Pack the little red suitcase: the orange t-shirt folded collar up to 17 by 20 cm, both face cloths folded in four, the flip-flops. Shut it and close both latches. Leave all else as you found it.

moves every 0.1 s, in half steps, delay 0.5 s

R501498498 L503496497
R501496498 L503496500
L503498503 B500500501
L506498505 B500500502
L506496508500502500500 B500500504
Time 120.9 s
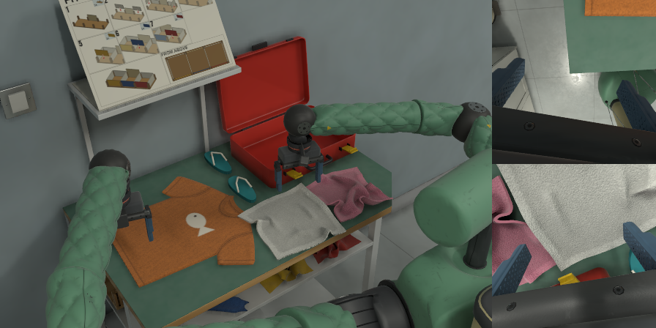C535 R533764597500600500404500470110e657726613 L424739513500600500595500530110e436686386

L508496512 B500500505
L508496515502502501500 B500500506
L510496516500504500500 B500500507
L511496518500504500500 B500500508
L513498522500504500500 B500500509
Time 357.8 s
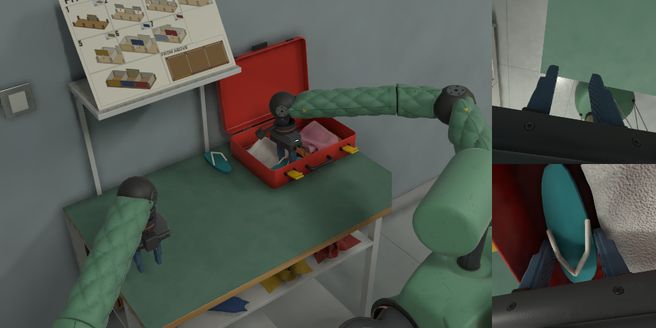C535 R528786649506599492444511582046e649718626 L436758513500600500583500556037e421725390

R504502498
R504506498
R504506498
hold
hold
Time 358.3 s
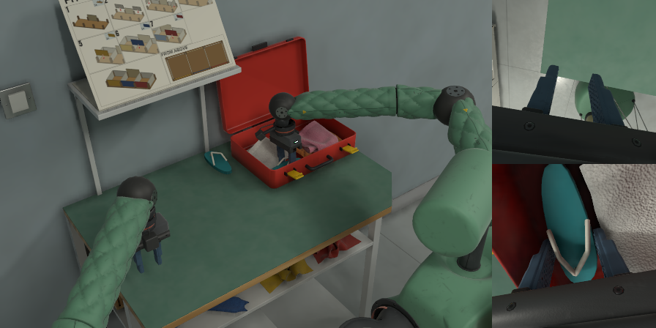C535 R528786649506599492444510582046e648719626 L436758513500600500583500556037e421725390

hold
hold
hold
hold
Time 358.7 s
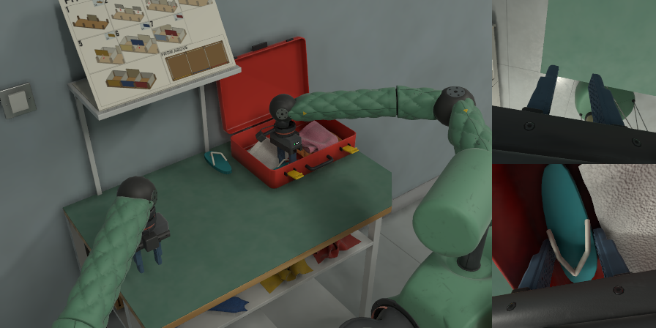C535 R528787649506599492444510582046e649719626 L436758513500600500583500556037e421725390

hold
hold
hold
R501498498500500500512
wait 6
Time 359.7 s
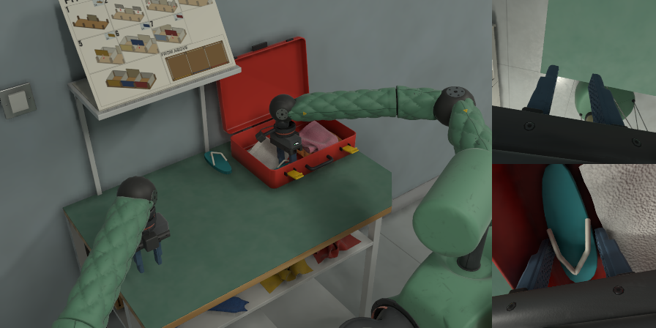C535 R528787649506599492444511582058e649719626 L436758513500600500583500556037e421725390

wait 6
R502482501
R499466504
R498446506
R499440504
R499440504502498501500
R500448503502494501500
R496452499505486504500e485480496
R491458492508478506500
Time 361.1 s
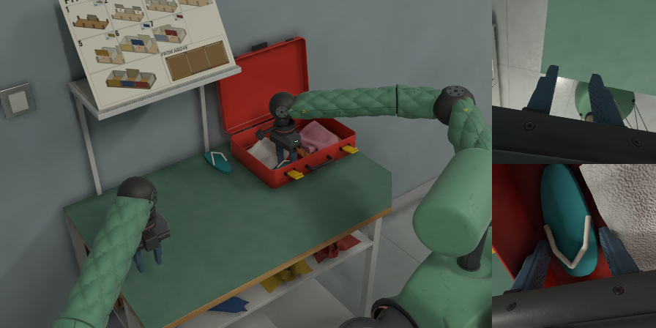C535 R528783649506599492444511582058e648717626 L436758513500600500583500556037e421725390

R482462484508474506500
R480468480508474506500
R480476480506478505500
R486486486503486505500
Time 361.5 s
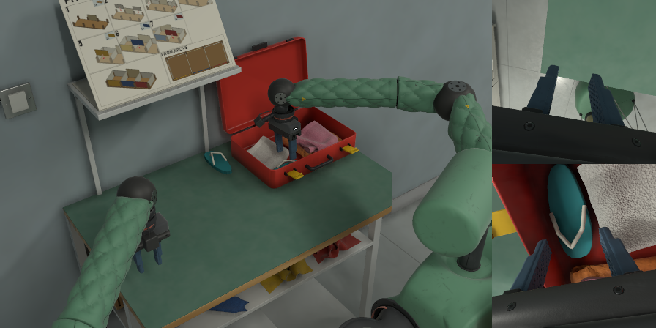C535 R527772650506600493442509581058e648712625 L436758513500600500583500556037e421725390

R492492491502492504500
hold
hold
hold
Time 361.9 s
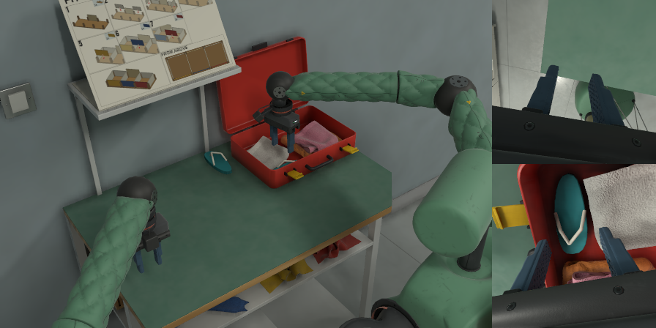C535 R524765648502600498429503571058e647709624 L436758513500600500583500556037e421725390

R495498493503494500503
R483498489503484500504
R471498481504474501500
R463500479506468502500
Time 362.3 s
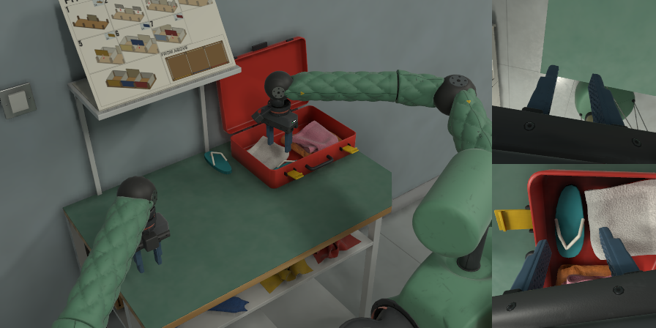C535 R521764646500600500425500566058e647709624 L436758513500600500583500556037e421725390

R461500478506464502500
R461500480507464501500
R463500485507464501503
R462500486506464502504e454502495
R462502489506464502500
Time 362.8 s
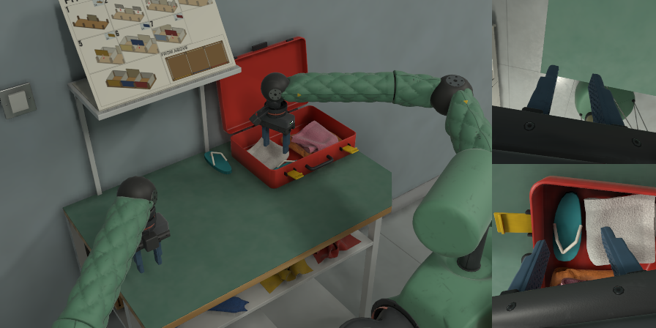C535 R517764643500600503416498555062e642709624 L436758513500600500583500556037e421725390

R464500490506464502500
R465504492506464502500
R466502497509464502500
R467504501509464502503
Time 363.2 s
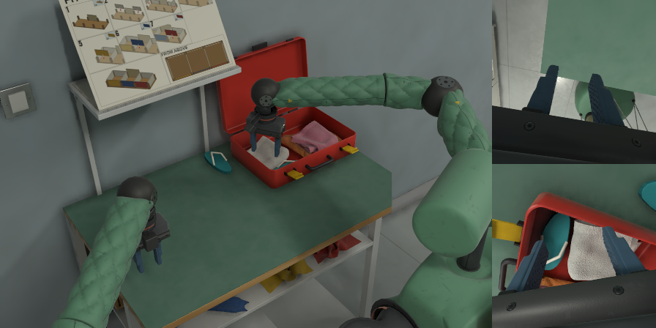C535 R508765639498600507405496531066e635709623 L436758513500600500583500556037e421725390

R468506504510464501500
R463510516510466501500
R455512528511466499500
R449518541511466499500
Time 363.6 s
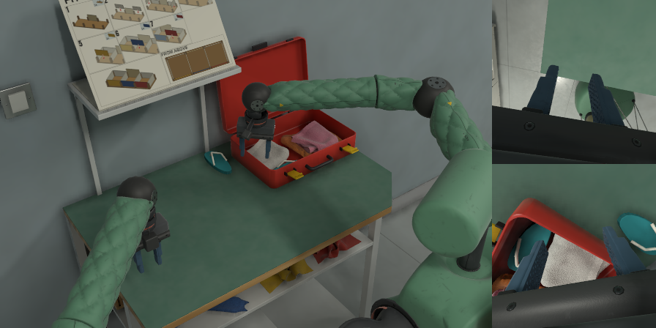C535 R500766638494599510400494505066e630710622 L436758513500600500583500556037e421725390

R445520550513464500500
R444522557513466500500
R443522561513466500500
R452520554510472501500
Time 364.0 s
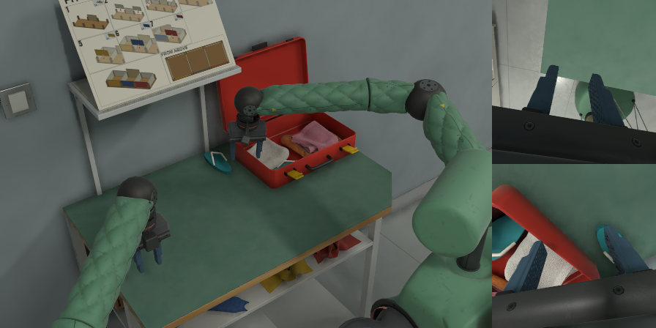C535 R492768640491598515402494480069e623712622 L436758513500600500583500556037e421725390

R465512541507480501500
R485504521504490501500
hold
hold
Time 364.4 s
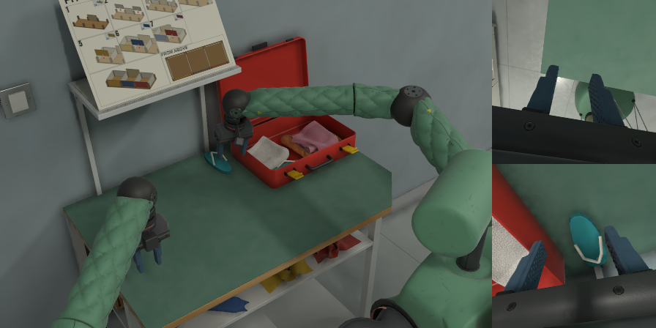C535 R480773651487597520411498455069e611716619 L436758513500600500583500556037e421725390

R503496500
hold
R502502504501500498500
R500506513
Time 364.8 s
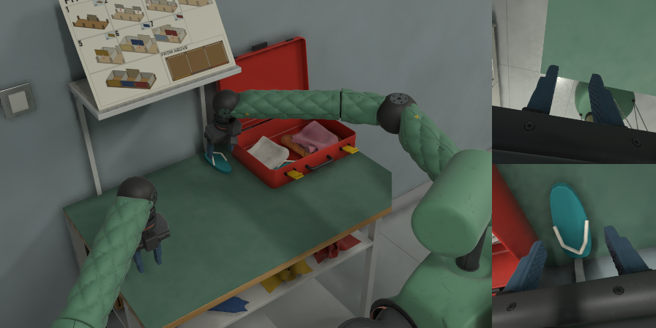C535 R473776658485596522417500444069e606719618 L436758513500600500583500556037e421725390

R496516520503500497497
R493528523503500497500
R492536519503500497500
R493540518
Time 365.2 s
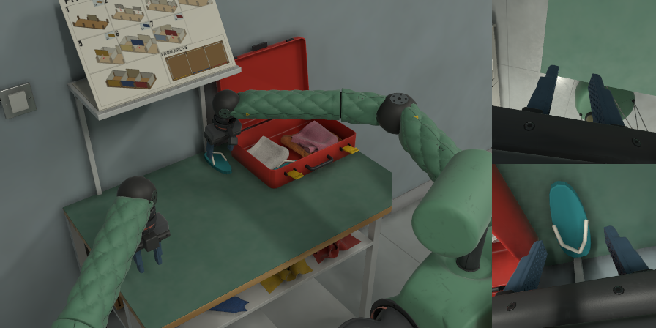C535 R473776658484596523417500444069e606719618 L436758513500600500583500556037e421725390

R495538512
R500532506
R502520501
R503506500502500501497
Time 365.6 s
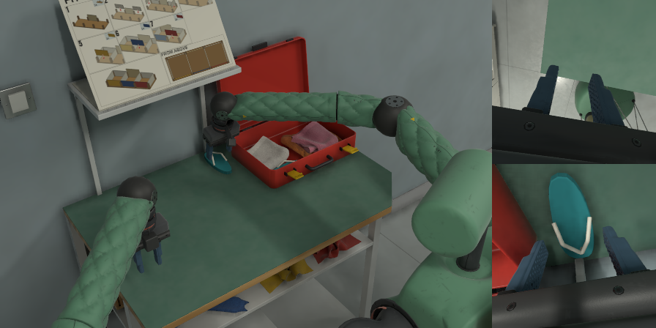C535 R472781662487596524417502444066e602722617 L436758513500600500583500556037e421725390

hold
R503496500500500500500
hold
hold
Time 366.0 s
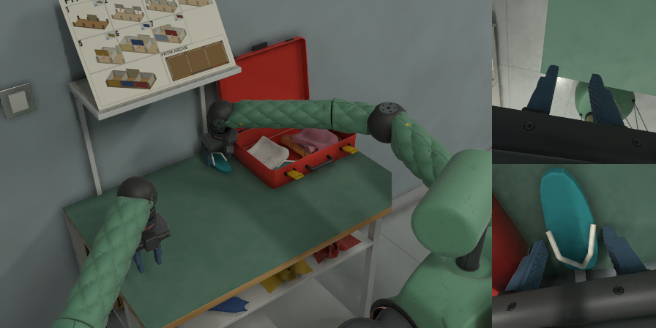C535 R470789665487596525417503444066e600726616 L436758513500600500583500556037e421725390

hold
R503496497500500500497
hold
R503496500500500500497
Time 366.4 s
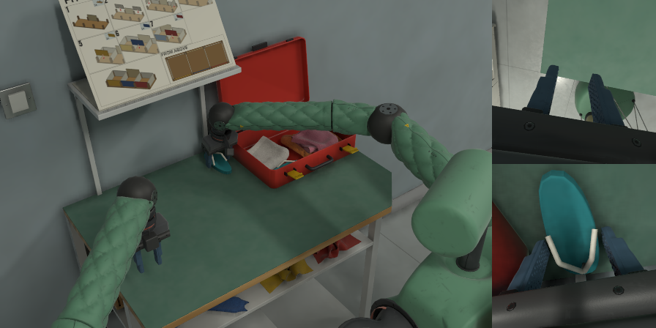C535 R470789665487596525417503444063e600726616 L436758513500600500583500556037e421725390

hold
R503498500500500500497
hold
R501498498500500500497
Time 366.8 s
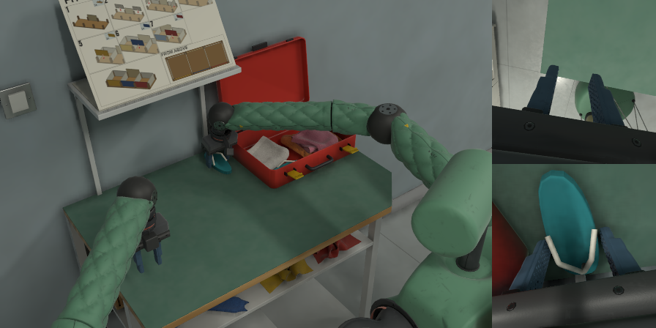C535 R470789665487596525417503444060e600726616 L436758513500600500583500556037e421725390

hold
hold
R504498498500500500497
hold
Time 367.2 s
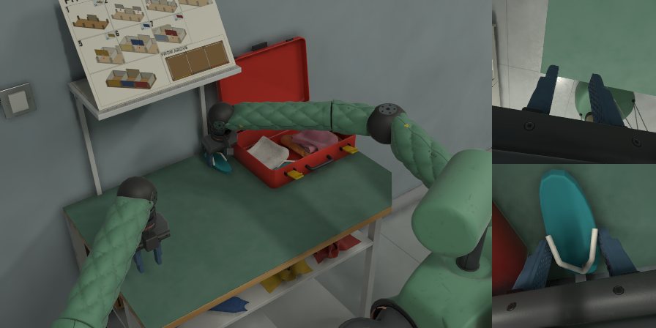C535 R470789665487596525417503444055e600726616 L436758513500600500583500556037e421725390

hold
R503498500500500500497
R504490495
R506476487
R509460474500500500497e495482496
R515448460
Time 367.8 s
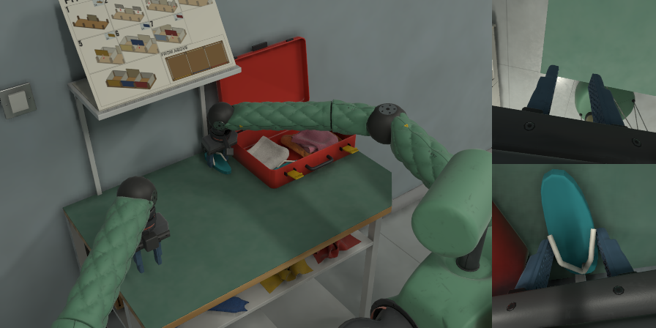C535 R470789665487596525417503444051e600726616 L436758513500600500583500556037e421725390

R521444450
R528450442499500502497
R532454438
R536460436
R537462434
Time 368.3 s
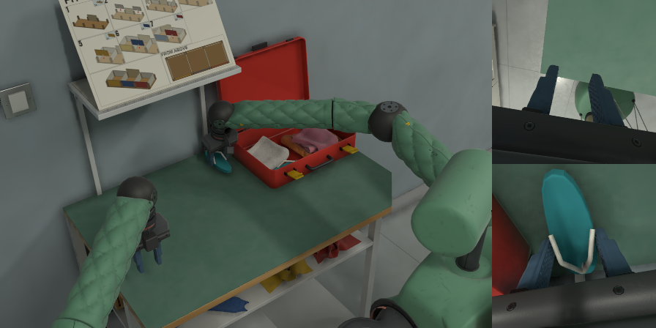C535 R471786662488596525417504444049e601723617 L436758513500600500583500556037e421725390

R539464436500500500497
R543466440497506500500
R550466448496518502500
R557466454493526505500
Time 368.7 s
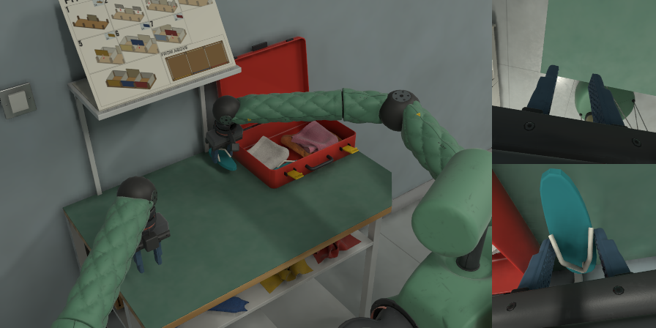C535 R476776651487596525417503444047e609716619 L436758513500600500583500556037e421725390

R566468462493528505500e545484506
R567470470492526504500
R555478478493520502500
R536486489496514502500
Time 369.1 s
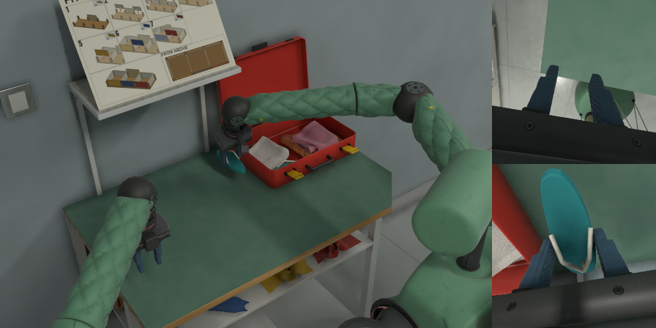C535 R485768636487596525416503447046e620709620 L436758513500600500583500556037e421725390

hold
R506496500
hold
hold
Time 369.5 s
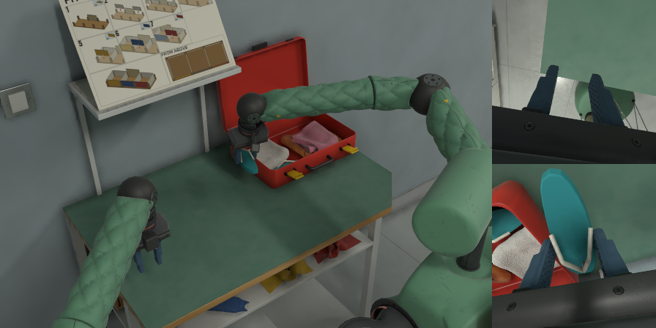C535 R497762629489597523407498463046e631706622 L436758513500600500583500556037e421725390

hold
R509496502500506500500
R515496507501514498500
R524496512501526498500
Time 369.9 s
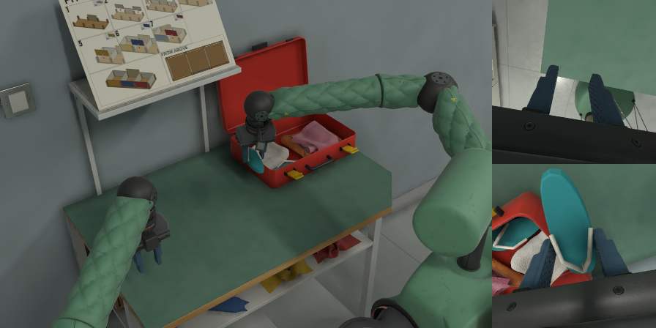C535 R500761628489597522406497467046e633705622 L436758513500600500583500556037e421725390

R530496517503532497500
R531498519503534497500
R530498517503536497500
R530498517503536497500
R530496517503536497500
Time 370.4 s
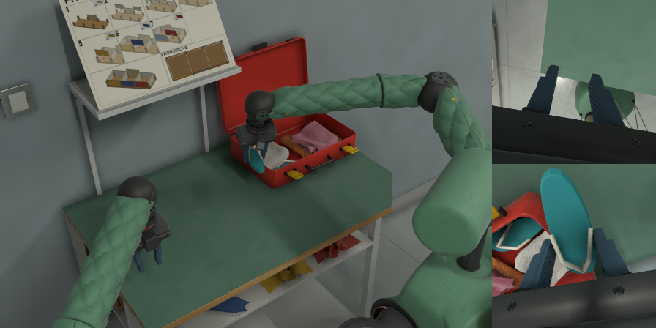C535 R501761629491597523404498471046e634705622 L436758513500600500583500556037e421725390

R529496519503536497500
R529496519503534497500e490494497
R528496516503534497500
R527496515503534497500
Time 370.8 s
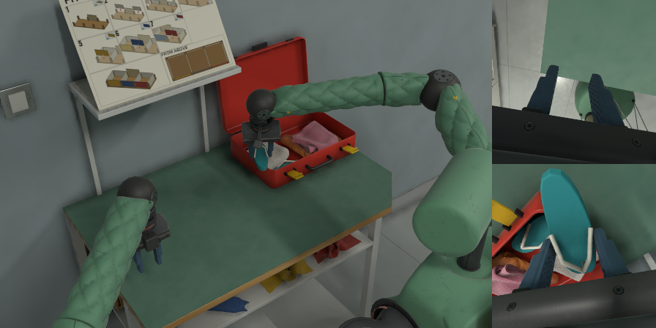C535 R507761633499597526400500495046e635703622 L436758513500600500583500556037e421725390

R527498515503536497500
R527498518503536497500
R527498518503536497500
R525498516503536497500
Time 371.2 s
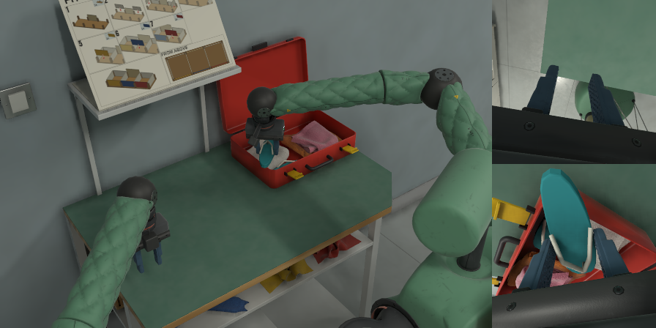C535 R513761637508596527402502521046e635702621 L436758513500600500583500556037e421725390

R525502516503534497500
R527506520502534494500
R527516523502534491500
R523526522501534490500
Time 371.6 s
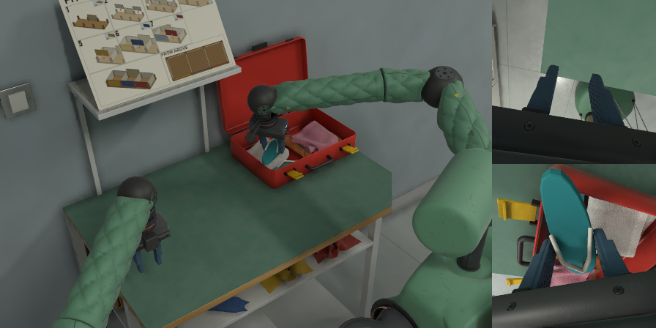C535 R518761640516595525411503545046e636700621 L436758513500600500583500556037e421725390

R517532514501532493500
R511536509501526493500
R507546504502516494500e470524501
R504554501
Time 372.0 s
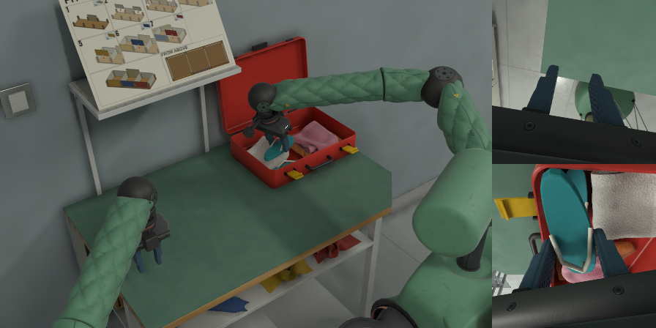C535 R523763645527594521427505569046e635701621 L436758513500600500583500556037e421725390

R503550500
R503540500
R501520498
R501508498
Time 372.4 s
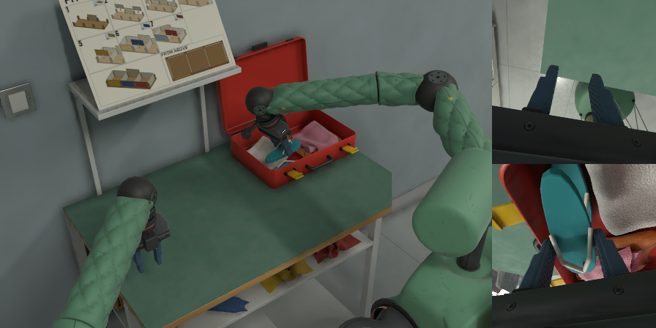C535 R526770648536592515444509582046e631705622 L436758513500600500583500556037e421725390

R503502500500498500500
hold
R502500501
hold
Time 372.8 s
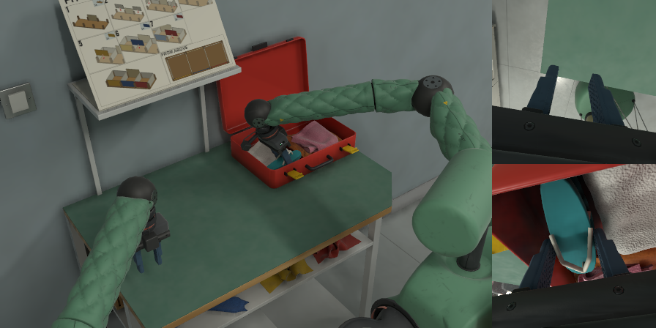C535 R526779648537592515445509583046e631708622 L436758513500600500583500556037e421725390

hold
hold
R501500498500500500511
hold
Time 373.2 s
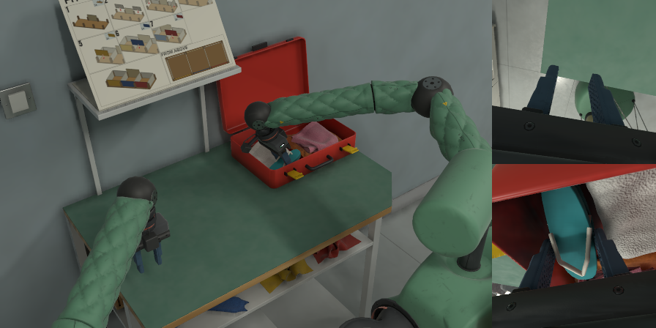C535 R526780648537591516444509583046e630709622 L436758513500600500583500556037e421725390

hold
hold
hold
hold
hold
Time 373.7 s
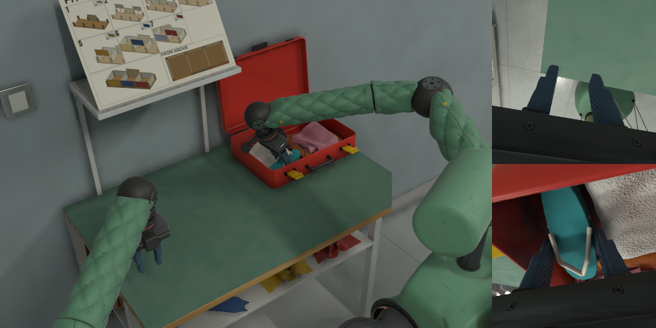C535 R526780648537591516444509583047e630709622 L436758513500600500583500556037e421725390

R498484499
R493470499499500502500
R490452497
R493442496499500504500
R495434496498498506500
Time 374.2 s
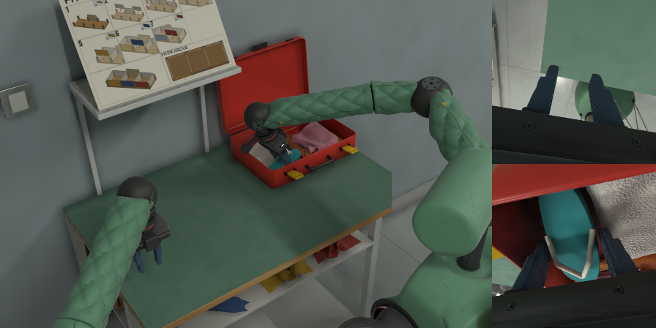C535 R526781648537591515444509583057e630709622 L436758513500600500583500556037e421725390

R501436496498498509500
R507440495495496512500
R514440493496494515500e527484499
R523440491494492516500e537482500
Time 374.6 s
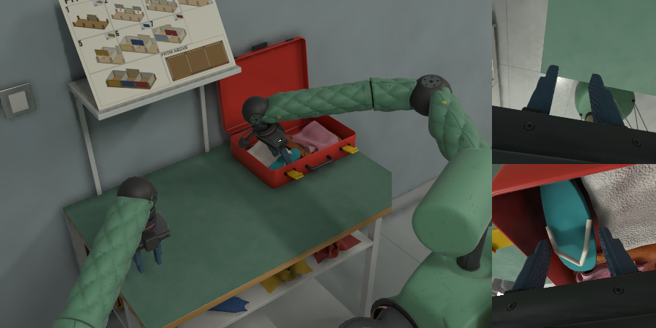C535 R524774648537592515444509582057e629707622 L436758513500600500583500556037e421725390

R527440489494494516500e538488501
R526450491495496512500
R522466493496496507500
R514482496
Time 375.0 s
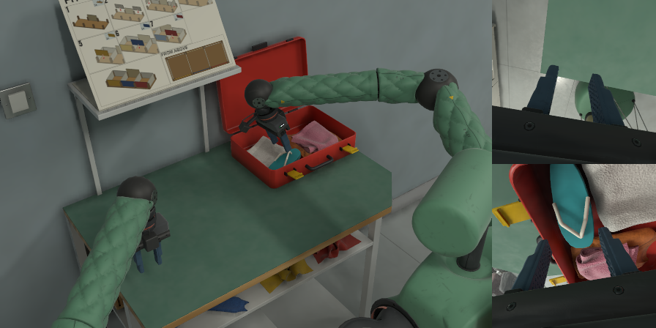C535 R524762647530595513442507581057e633702621 L436758513500600500583500556037e421725390

hold
hold
R506490502500506506500
R510480506504514511504
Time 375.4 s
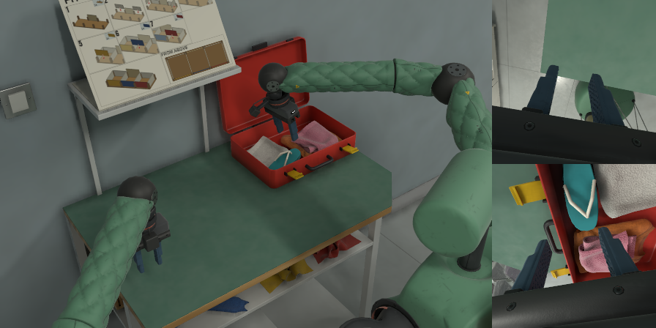C535 R529751645519597511437504578057e644698621 L436758513500600500583500556037e421725390

R515468513506522515500
R517462517506526518507
R516456521506530521500
R513456524507532522503
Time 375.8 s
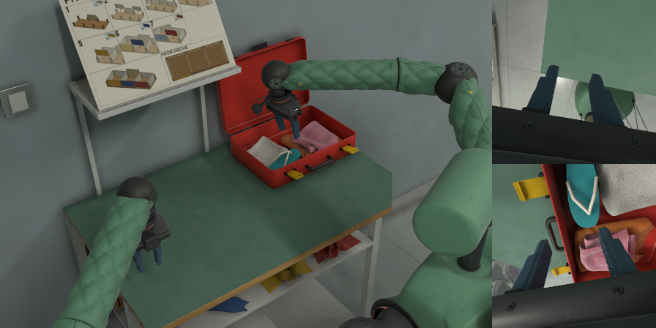C535 R530750645518598511438503579057e646698621 L436758513500600500583500556037e421725390

R511460525509530521500
R508460528506530521503
R508458531506530521500
R505458531507530522500
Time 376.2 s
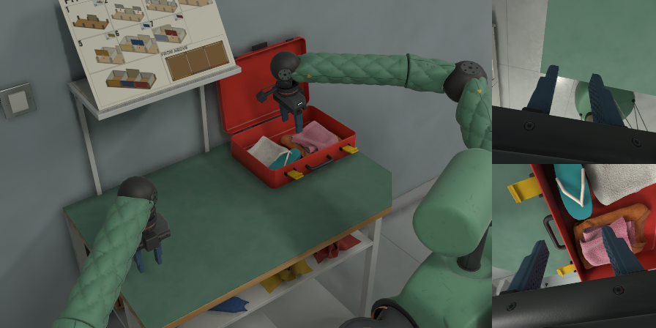C535 R532742649508599512454493588064e653697621 L436758513500600500583500556037e421725390

R505460531509530521500
R503460531509530521505e505492497
R500460534507530522500e503492497
R500460534506530521503
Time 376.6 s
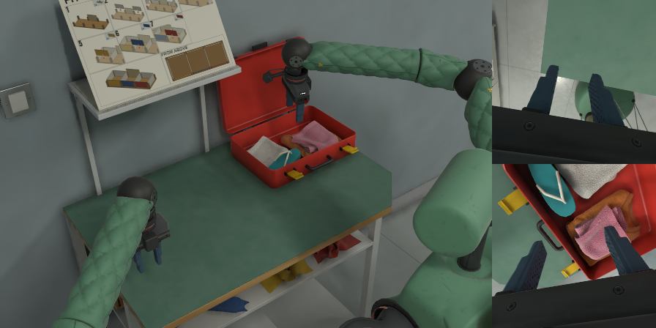C535 R533736653498599516473484595070e658696621 L436758513500600500583500556037e421725390

R500462534506530521500
R496462536509532521500
R496462536507530522500
R493464533506528521500
